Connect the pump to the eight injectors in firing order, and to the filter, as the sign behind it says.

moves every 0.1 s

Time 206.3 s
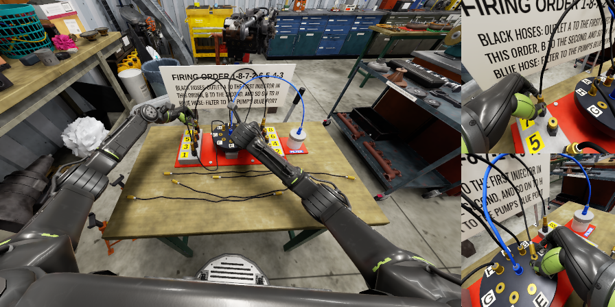C550 R512619377464576554584501554011t515529625i515565626m507544574r490540566l479539559e564605290 L457620395558581508487519403000t519463623i516441625m507455562r490457556l478458551e405589294 E503549

hold
hold
hold
R501499503e501496503 Lt493470485
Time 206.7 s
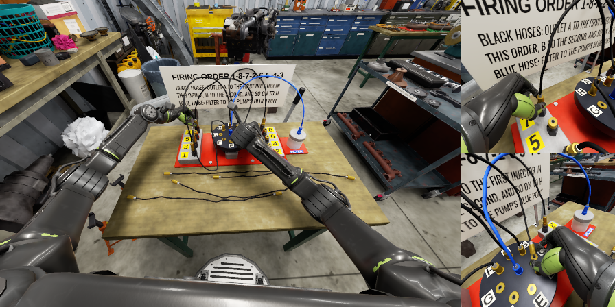C550 R512619377464576554584501554011t515529625i515565626m507544574r490540566l479539559e564605290 L457620395558581508487519403000t519463623i516441625m507455562r490457556l478458551e405589294 E503549

R502498506
R503497508
R502497507
R502497506
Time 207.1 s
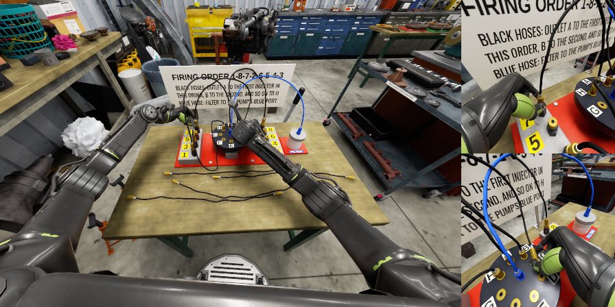C550 R513618380464576554584501554011t515529625i515565626m507544574r490540566l479539559e564603292 L457620395558581508487519403000t518463623i516441625m507455562r490457556l478458551e405589294 E503549

R502497506
R502498504
hold
hold
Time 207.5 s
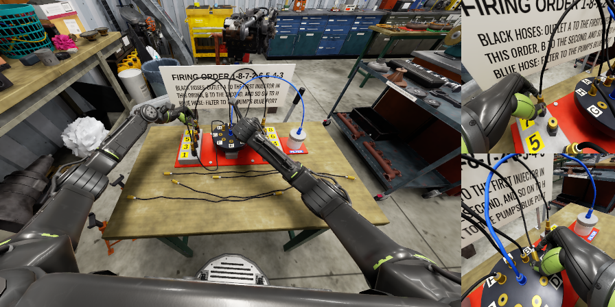C550 R513618382464576554584501554011t515529625i515565626m507544574r490540566l479539559e563602293 L457620395558581508487519403000t518463623i516441625m507455562r490457556l478458551e405589294 E503549

R501500500t499500500 Lt491473487i506534481
R500501501t499505500i500494500 Lt490480491i505527486
Rt500501500 Lt491484494i504523490
Rt500502499i500497499 Lt493487495i503519492
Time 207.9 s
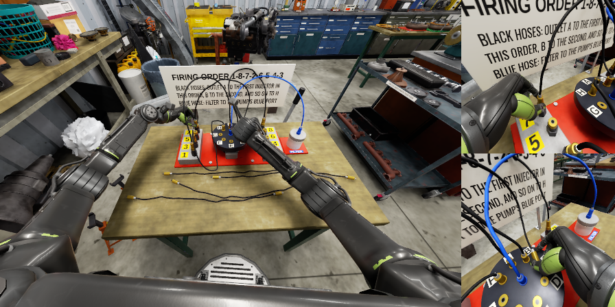C550 R513618382464576554584501554009t515530625i515563626m507544574r490540566l479539559e563602293 L457620395558581508487519403001t516464624i516441625m507455562r490457556l478458551e405589294 E503549

Rt500506498i501495498m500500499r500500499l500500499 Lt494489496i503516494
Rt500509498i501495498m500500497r500500497l500500497 Lt495490496i503514495
Rt500506499i501498499 Lt495491497i502512496
R501500500t499504499m500500497r500500497 Lt495492497i501511496
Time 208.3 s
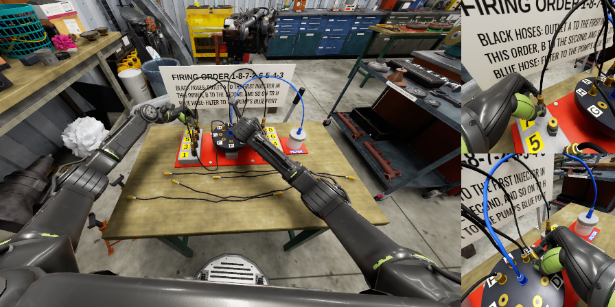C550 R513618382464576554584501554003t516533624i516559625m507544573r490540564l478539558e563602292 L457620395558581508487519403002t516465624i517441625m507455562r490457556l478458551e405589294 E503549

Ri500499500m500500497r500500497l501501498 Lt495493498
Rt499500500m500500497r500501498 Li501510497
Li502510497
Lt496494498
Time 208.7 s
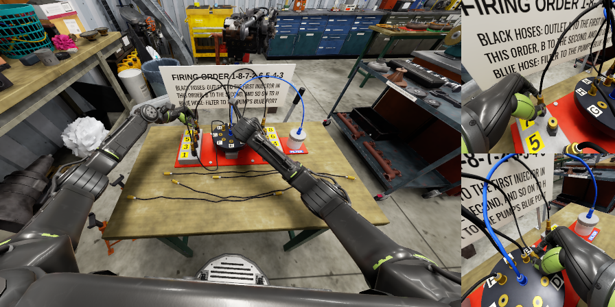C550 R513618383464576554584501554001t516535623i516558625m507544569r490541561l479540555e563602293 L457620395558581508487519403002t516465624i516441625m507455562r490457556l478458551e405589294 E503549

Rt499501500i500499500
R501499499 Lt496495499
R501499498 Li501510497
R500499497t499501500i500498500
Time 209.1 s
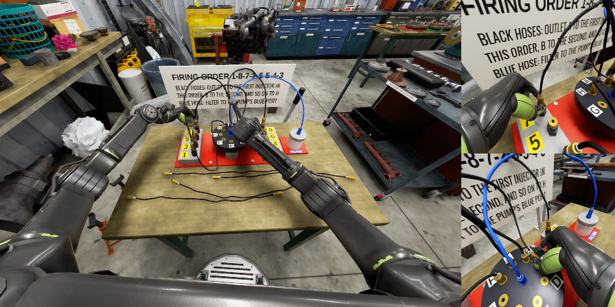C550 R513618382464576554584501554000t516536623i516558625m507544569r490541561l479540555e563602292 L457620395558581508487519403002t517465624i516440625m507455562r490457556l478458551e405589294 E503549

R500498496
R500497496t499501500
R500497496t499502500i500498500
R500498496t500502500
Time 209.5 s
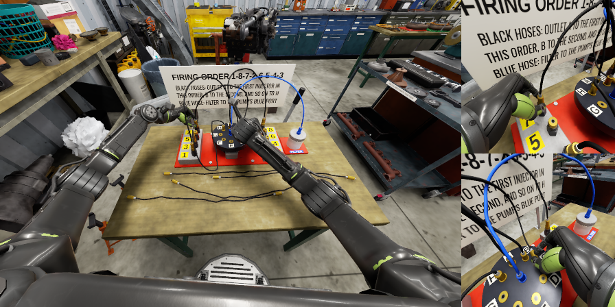C550 R512617381464576554584501554000t515537623i516556625m507544569r490541561l479540555e563603292 L457620395557581508486519403002t517464624i516440625m507455562r490457556l478458551e405589294 E503549

R499498496
R499498496t500503500i500497499m500500499r499500499l500500499
R499498497t500504499i501496498m500500498
Rt500505499i501495499m500500498r500501498l500500498
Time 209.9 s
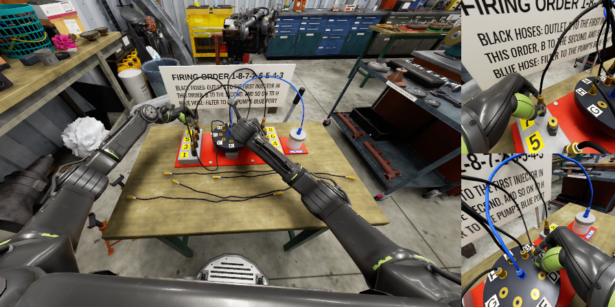C550 R512617379464576554584501554000t515540623i517553624m507544568r490541560l479541555e563603292 L457620395557581508486519403002t517464624i516440625m507455562r490457556l478458551e405589294 E503549

R501499499i501496499m500500497r500501498
Rt500497501i499504501m499500500r501500500l501500500
Rt500501501i500499501m499500508r500499507l500498506 L501499499500500500500
Rt500502501
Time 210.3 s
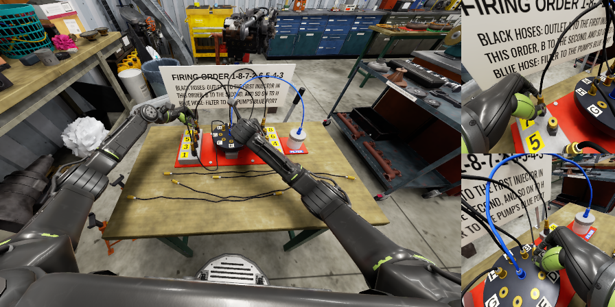C550 R512617379464576554584501554000t515539624i516554625m506544568r491541561l479540555e563603292 L457620394558581508486519403002t516465624i516440625m507455562r490457556l478458551e405589294 E503549

Rl500499505
Rt500503499i500497499
Rt500508497i501492497m500500498r500500499l500501499
Rm500500497r500500497l501500497
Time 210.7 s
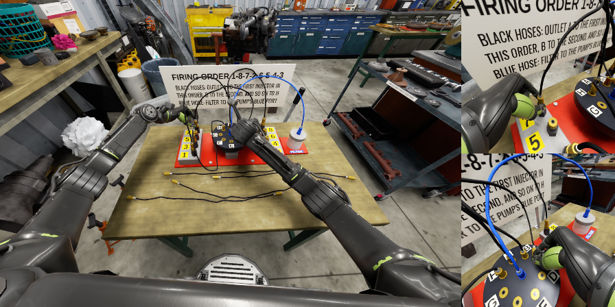C550 R512616379464576554584501554000t515541624i516552625m506544574r490541566l479539559e563603291 L457620394558581508486519403003t516465624i516441625m507455562r490457556l478458551e405589294 E503549

Rt501505499i501495499l501500497
Rt501504499m500500497r500500497l501500497
Rm501500497r500500497
Rr500501498
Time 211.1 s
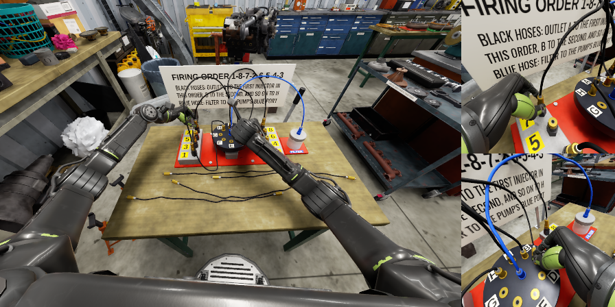C550 R512617379464576554584501554000t515541624i517552626m506544570r490541562l479539556e563603291 L457620394558581508486519403003t516465624i516441625m507455562r490457556l478458551e405589294 E503549

Rm500500498l500501499
Rt500505498m500500499
R501497498t500502499i500498499m499500500 Lt496491497i502513496m500500501
R503493496t500494500i499506500m500500503r500500502l500500502 Lt496490497i502514495
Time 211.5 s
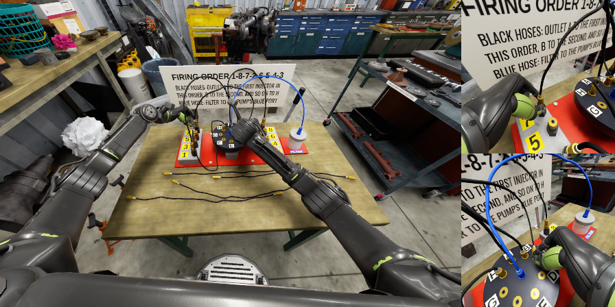C550 R512616378464576554584501554000t515540624i517552626m506544568r490541561l479540555e564603291 L457620394558581508486519403002t516465624i516441625m507455562r490457556l478458551e405589294 E503549

R507490496500504500500t500487500i498514500m500500505r500499504l500499504
R510489499500511500500t500486500i498516500m500500505r500499505l500499504
R512491506500516500500
R513493514500517500500
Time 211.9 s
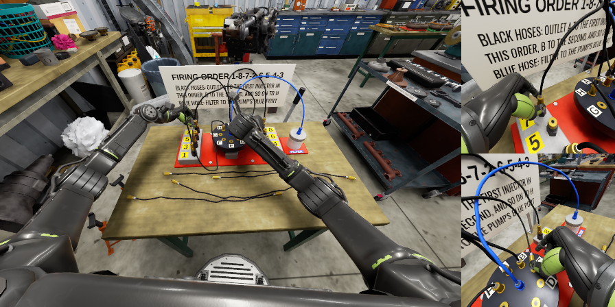C550 R517612380474577559592501539014t515527624i515567626m506544574r491540566l479539559e560602293 L457620394558581508487519403002t515465624i516441625m507455563r490457556l478458551e405589294 E503549

R511497519500517500500i500502500
R508499522500517499500e475477515
R504503522500514499500e479473516
R502506520500509500500e483476513
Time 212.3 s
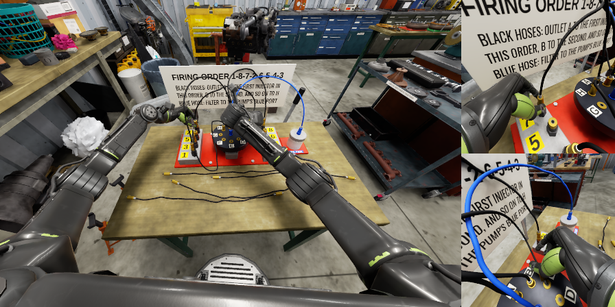C550 R520613390488577563598500518015t515526624i515568626m506544574r491540566l479539559e551593298 L457620394558581508487519403002t515465624i516441625m507455563r490457556l478458551e405589294 E503549

R501510516500505500500e487481509
R501512511e493486506
R502512506e497492504
R502509503e498495502
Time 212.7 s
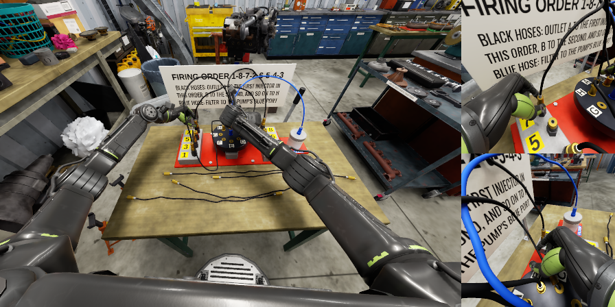C550 R520618394491577563599500515015t515526624i515568626m506544574r491540566l479539559e548587301 L457620394558581508487519403002t515465624i516441625m507455563r490457556l478458551e405589294 E503549

R501505501
hold
hold
Rt500505500i500495500
hold
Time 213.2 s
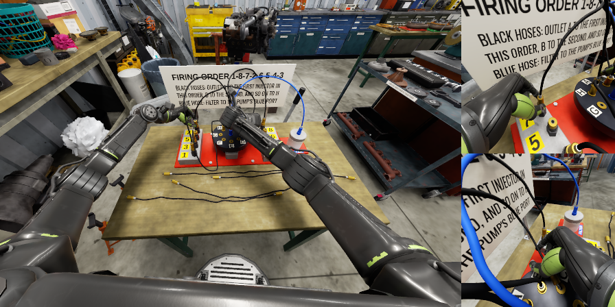C550 R520620395490577563599500516014t515526624i515568626m506544574r491540566l479539559e548587301 L457620394558581508487519403002t515465624i516441625m507455563r490457556l478458551e405589294 E503549

Rt500505500i500495500
Rt500504500i500495500
Rt500504500i500495500
Rt500504500i501495500
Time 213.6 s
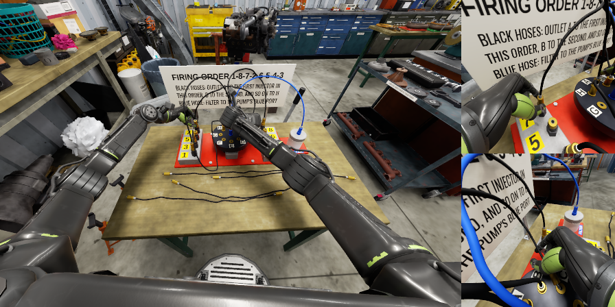C550 R520620395490577563599500516005t515532624i515561626m506544574r491540566l479539559e548587301 L457620394558581508487519403002t515465624i516441625m507455563r490457556l478458551e405589294 E503549

Rt500504500i501495500
Rt500504500i501495500
Rt500504500i500495500
Rt500504500i500494500
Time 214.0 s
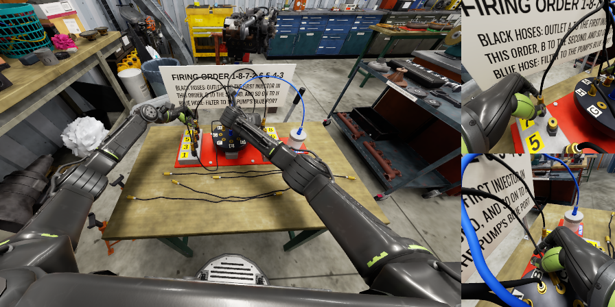C550 R520620395490577563599500516000t515536624i516556626m506544574r491540566l479539559e548587301 L457620394558581508487519403002t515465624i516441625m507455563r490457556l478458551e405589294 E503549

Rt500504500i501494499
Rt500505500i501493498
Rt500505500
Rt500507500
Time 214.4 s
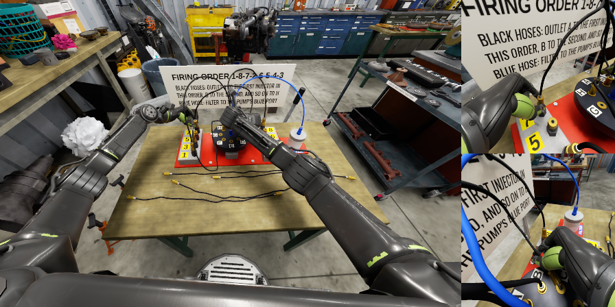C550 R520620395490577563599500516000t515539625i517550625m506544574r491540566l479539559e548587301 L457620394558581508486519403002t515465624i516441625m507455563r490457556l478458551e405589294 E503549

Rt500508499
hold
Rt502511497i502492497r500500499
Rt502516495i502487495m500500497r500500497l500500498
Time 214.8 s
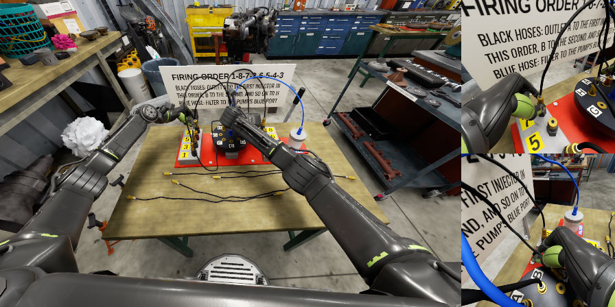C550 R520620395490577563599500516000t514540626i517550625m506544574r491540566l479539559e548587301 L457620394558581508486519403002t515465624i516441625m507455563r490457556l478458551e405589294 E503549

R501499498t503518493i503484493l501500497
Rt503519494m500500497r500500497
Rm500500497r499500497l501501497
Rm500500497
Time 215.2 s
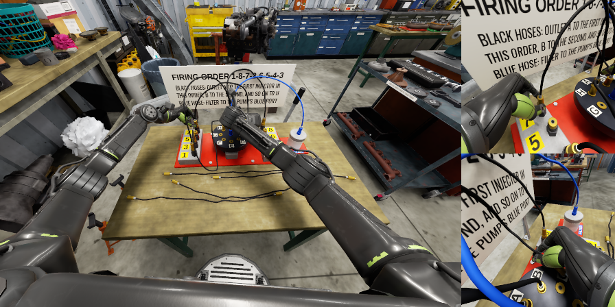C550 R520620395490577563599500516000t513541626i517549625m506544570r490540562l479539556e548587301 L457620394558581508486519403002t515465624i516441625m507455563r490457556l478458551e405589294 E503549

Rm500500497r500500497l500500498
Rm500500497r500501497l500500498
R501498499m500500497l500500498
R501496498500498500500m500500497r500501497l500501498
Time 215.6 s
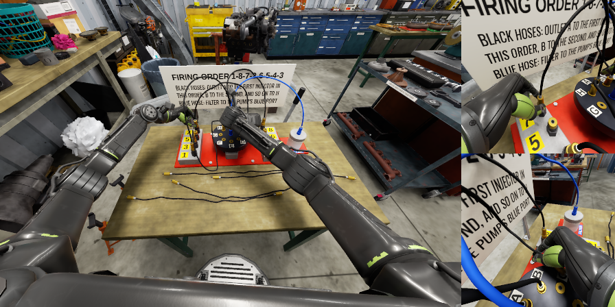C550 R520620395490577563599500516000t513541626i517550625m506544566r490541559l479540553e548587301 L457620394558581508486519403002t515465624i516441625m507455563r490457556l478458551e405589294 E503549

R501493497500497500500m500500497l500501498e509496502
R501492496500496500500r500501498e513495503
R500491496500495500500m500501498l500501499e513497501
R500491495500494500500r499501499e512500500
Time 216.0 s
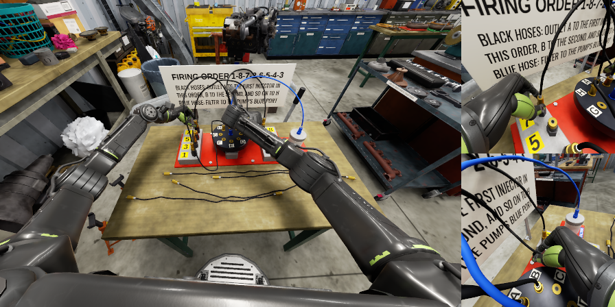C550 R519617394487577562598500521000t513541626i517549625m506544563r490542557l478541551e553586302 L457620394558581508487519403002t515465624i516441625m507455563r490457556l478458551e405589294 E503549

R499491495500493500500r499501499
R499492495500493500500
R500491494500494501500
R499491493500494500500
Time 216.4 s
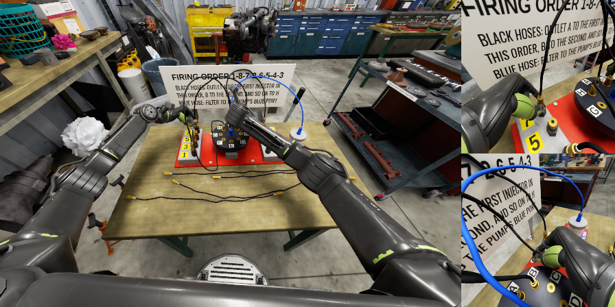C550 R519613392480577561595500531000t513541626i517549625m506545563r490543556l478542551e559587302 L457620394558581508486519403002t515465624i516441625m507455563r490457556l478458551e405589294 E503549

R500492493500494500500
R499493494500494500500
R499494494500494500500
R498494493500494500500
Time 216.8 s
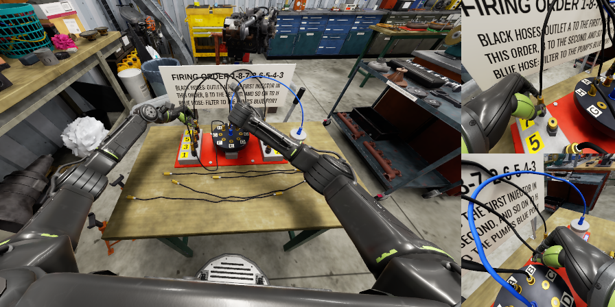C550 R518611389475577559592500539000t513541626i517549625m506545563r490543556l478542551e563587301 L457620394558581508486519403002t515465624i516441625m507455563r490457556l478458551e405589294 E503549

R499494493500494500500
R499495493500494500500
R499496493500494500500
R499496493500494500500
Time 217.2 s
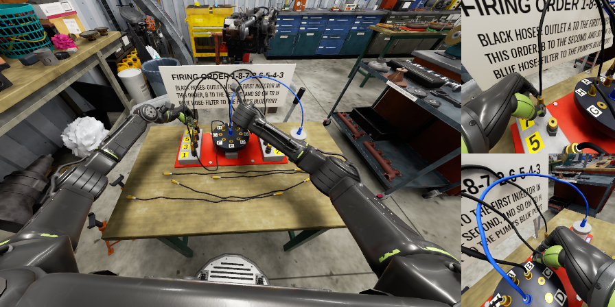C550 R517609387470577556588500547000t513541626i517549625m506545563r490543556l478542551e567588300 L457620394558581508486519403002t515465624i516441625m507455563r490457556l478458551e405589294 E503549

R498496493500493500500
R498496493500493500500 Lt498490497
R498497493500494500500
R498497493500494500500
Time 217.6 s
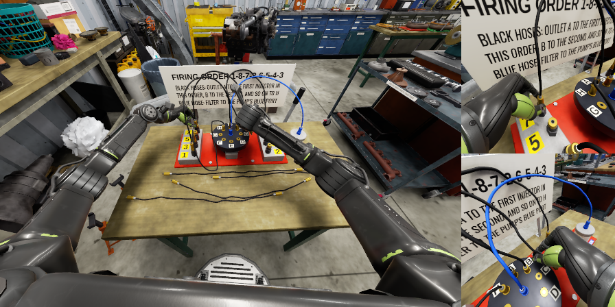C550 R515608384465577553583500556000t513541626i517549625m506545563r490543556l478542551e571589299 L457620394558581508486519403002t515465624i516441625m507455563r490457556l478458551e405589294 E503549

R498497494500494500500
R497497493500494500500
R498498493500494500500
R498499494500494500500
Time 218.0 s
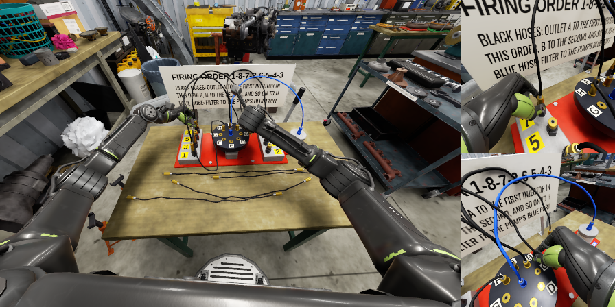C550 R514607381460577550578499563000t513541626i517549625m506545563r490543556l478542551e574589298 L457620394558581508486519403002t515465624i516441625m507455563r490457556l478458551e405589294 E503549

R498499495500496500500
R498498495500497500500
R500499496500497500500
R500499497500497500500
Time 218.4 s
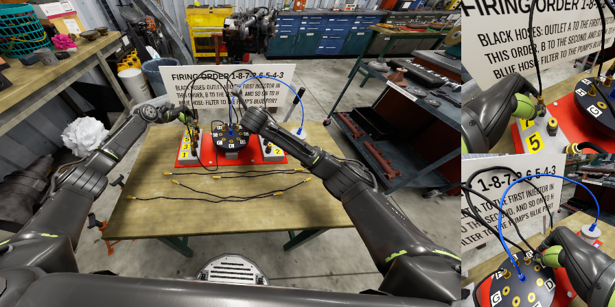C550 R513607380458577547574499567000t513541626i517549625m506545563r490543556l478542551e576590297 L457620394558581508486519403002t515465624i516441625m507455563r490457556l478458551e405589294 E503549

hold
hold
hold
hold
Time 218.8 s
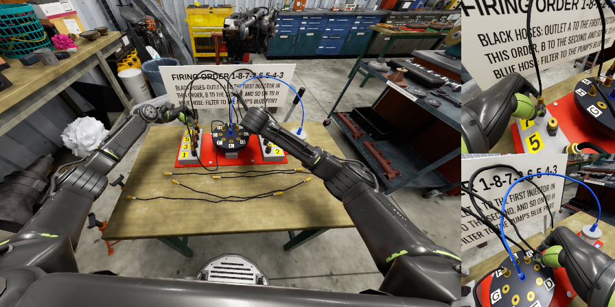C550 R512607380457577547573499568000t513541626i517549625m506545563r490543556l478542551e576590297 L457620394558581508486519403002t515465624i516441625m507455563r490457556l478458551e405589294 E503549

hold
hold
hold
hold
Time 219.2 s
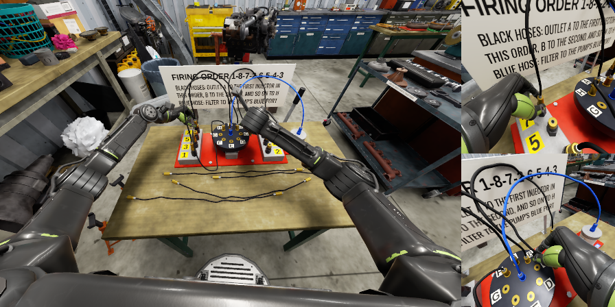C550 R512607380457577547573499568000t513541626i517549625m506545563r490543556l478542551e576590297 L457620394558581508486519403002t515465624i516441625m507455563r490457556l478458551e405589294 E503549

hold
R501497499500498500500
R502495499500495500500
R503494499500493500500
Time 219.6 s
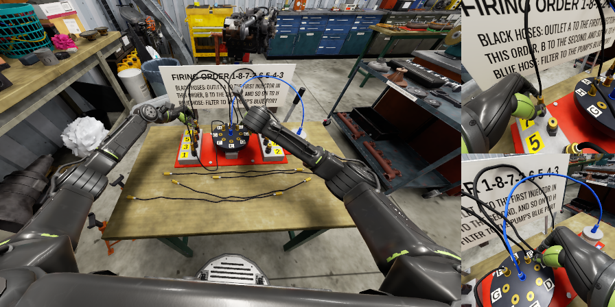C550 R512606380455577545571499571000t513541626i517549625m506545563r490543556l478542551e577590297 L457620394558581508486519403002t515465624i516441625m507455563r490457556l478458551e405589294 E503549

R504494499500492500500
R504492499500490500500
R503491499500489501500
R503491499500488501500
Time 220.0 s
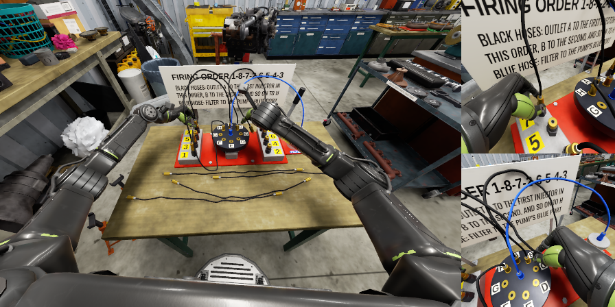C550 R513603379449577538560500580000t513541626i517549625m506545563r490543556l478542551e582588296 L457620394558581508486519403002t515465624i516441625m507455563r490457556l478458551e405589294 E503549

R503492498500487500500
R503493498500487500500
R502494498500487500500
R501494498500487500500
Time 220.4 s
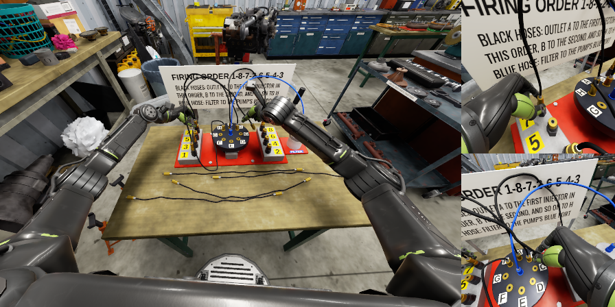C550 R514601379443577528543500590000t513541626i517549625m506545563r490543556l478542551e587586295 L457620394558581508486519403002t515465624i516441625m507455563r490457556l478458551e405589294 E503549

R501495497500487500500
R500496497500488501500
R500497497500488501500
R500498497500489500500
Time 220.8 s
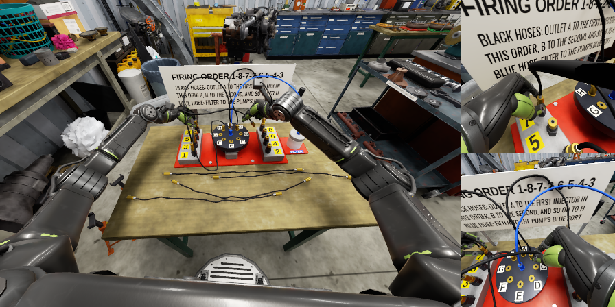C550 R513599377438577516526500597000t513541626i517549625m506545563r490543556l478542551e590584294 L457620394558581508486519403002t515465624i516441625m507455563r490457556l478458551e405589294 E503549

R500498497500491500500
R500497497500493500500e503494501
R500497498500494500500
R500498498500494500500
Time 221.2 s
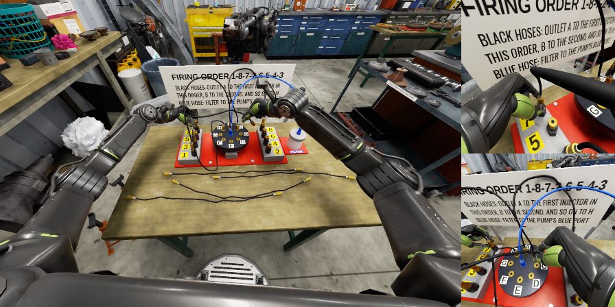C550 R513599377437577509514500599000t513541626i517549625m506545563r490543556l478542551e592582294 L457620394558581508486519403002t515465624i516441625m507455563r490457556l478458551e405589294 E503549

R500499498500495500500
R500499498500496500500
R500499498500497500500
hold
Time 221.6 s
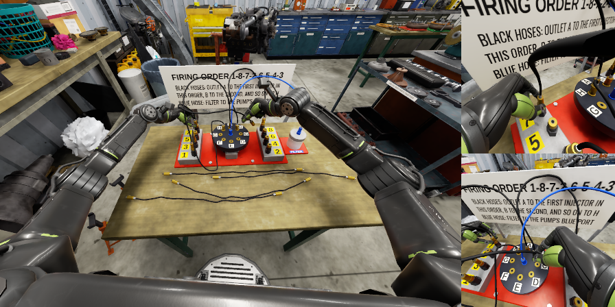C550 R513599376436577504507500600000t513541626i517549625m506545563r490543556l478542551e592582294 L457620394558581508486519403002t515465624i516441625m507455563r490457556l478458551e405589294 E503549

hold
hold
hold
hold
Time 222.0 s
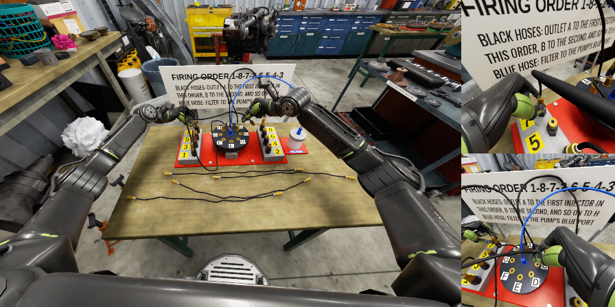C550 R513599376436577504507500600000t513541626i517549625m506545563r490543556l478542551e592582294 L457620394558581508486519403002t515465624i516441625m507455563r490457556l478458551e405589294 E503549

hold
hold
hold
hold
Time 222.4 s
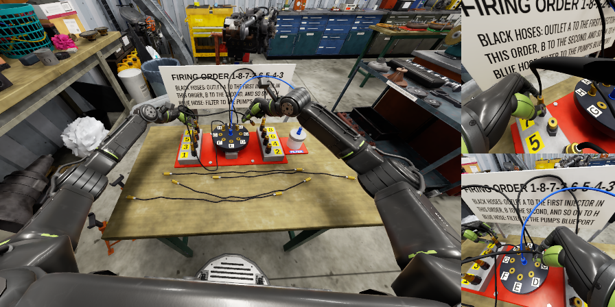C550 R513599376436577504507500600000t513541626i517549625m506545563r490543556l478542551e592582294 L457620394558581508486519403002t515465624i516441625m507455563r490457556l478458551e405589294 E503549

L500499499
hold
hold
hold
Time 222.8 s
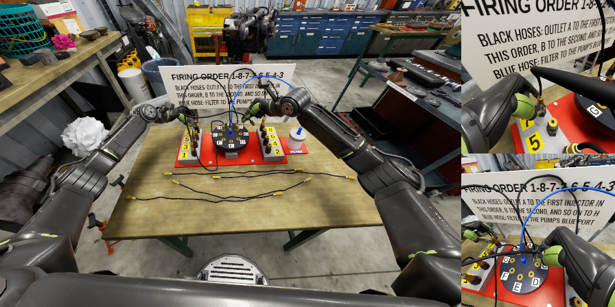C550 R513599376436577504507500600000t513541626i517549625m506545563r490543556l478542551e592582294 L457620394558581508486519403002t515465624i516441625m507455563r490457556l478458551e405589294 E503549

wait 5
Lt499495498i501508497
L501500499t500499500i500501500
Lt500502500i500498500
Lt500504500i500496500
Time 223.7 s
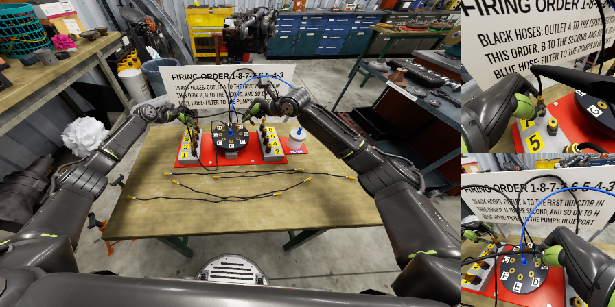C550 R513599376436577504507500600000t513541626i517549625m506545563r490543556l478542551e592582294 L457620394557581508486519403005t516467624i516439625m507455563r490457556l478458551e405589294 E503549

Lt499505500i499495500
L501499499
Lm500500501r500501501l500500501
Li500499500m500501505r500502504l500501504
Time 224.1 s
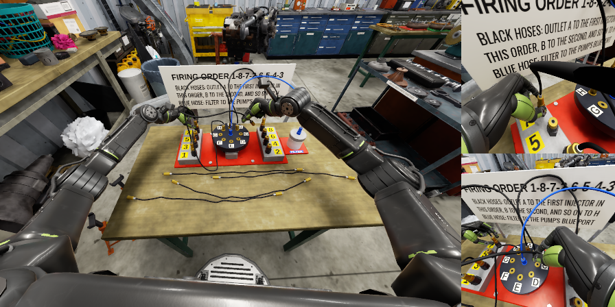C550 R513599376436577504507500600000t513541626i517549625m506545563r490543556l478542551e592582293 L457620394557581508486519403011t515471624i515435626m507455563r490457556l478458551e405589293 E503549

Lm500502507r500501503l500501503
Lm500501504r500502506l501502505
Lm499502504r500501504l500500503
Lm499501504r500500504
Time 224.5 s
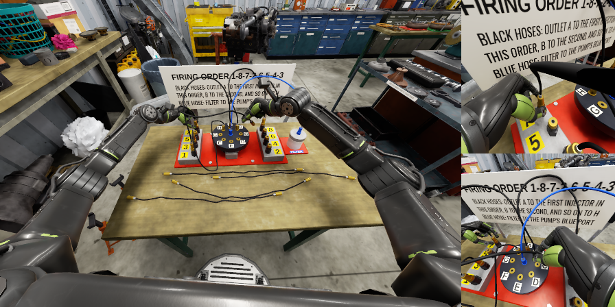C550 R513599376436577504507500600000t513541626i517549625m506545563r490543556l478542551e592582293 L457620394558581508486519403011t515471624i515435626m506457570r490459562l478460556e405589293 E503549

L501496499r500500503l500500502
L501493498
L496491498t500502500i500498500m500499502r500501503l501501503
L488494499l501501502
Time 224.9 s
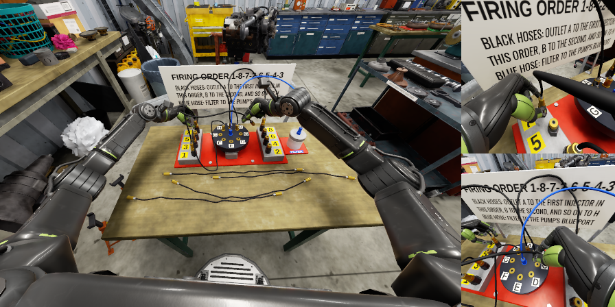C550 R513599376436577504507500600000t513541626i517549625m506545563r490543556l478542551e592582293 L456618394557581508486519403012t515472624i515433626m506457573r490460565l478460559e404589293 E503549

L479496499t500502500
L471496498
L463493494
L459490487500499500500
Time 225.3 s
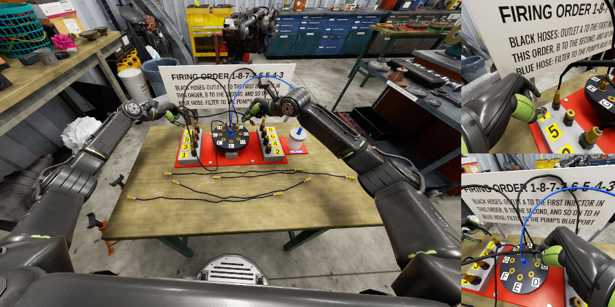C550 R513599376436577504507500600000t513541626i517549625m506545563r490543556l478542551e592582293 L442616392557581508487519403014t515474624i515432626m506457574r490460566l479461560e400587291 E503549

L459485478499497501500
L465481470498496501500
L474477464498495502500
L484476458498494502500e464482463
